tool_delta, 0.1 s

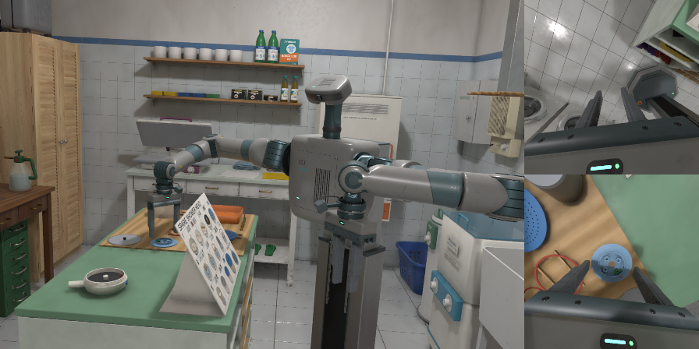R -371 585 1754, 1 100 0, -71 0 -70, 104. L 222 439 1009, 0 100 0, -52 0 85, 44. Base. Camera 640, 1 18 98, 100 -5 0

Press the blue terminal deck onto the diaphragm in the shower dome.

R500500513500500500485 L500500500500500500500 B500500500
